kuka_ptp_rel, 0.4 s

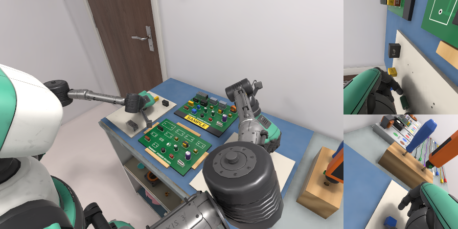R joints 121 23 -116 60 80 -100 122, 670 -268 60, 0 0 -100, 0 -100 0, 21, tips 15 21 124, 15 71 125, 7 44 74, -10 40 66, -21 39 59. L joints 96 51 -88 115 27 -100 43, 573 270 35, 3 70 -71, -100 4 0, 22, tips 15 -21 124, 15 -73 125, 7 -44 74, -10 -40 66, -21 -39 60. Torso joints 126. Base. Camera 221 -344 551, 50 58 -64, 69 -71 -10

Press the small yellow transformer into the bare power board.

R: PTP_REL {A1 -0.06, A2 -0.09, A3 0.00, A4 -0.18, A5 0.00, A6 0.03, A7 -0.08}
R: GRIP(21.3)
L: PTP_REL {A1 -0.08, A2 0.01, A3 -0.04, A4 -0.10, A5 -0.06, A6 0.13, A7 0.00}
L: GRIP(12.3)
L: SET_thumb({thumb_x -0.2, thumb_y -4.3, thumb_z -0.1})
L: SET_index({index_x 0.1, index_y 6.0, index_z 0.0})
L: SET_ring({ring_x 0.1, ring_y -1.0, ring_z 0.1})
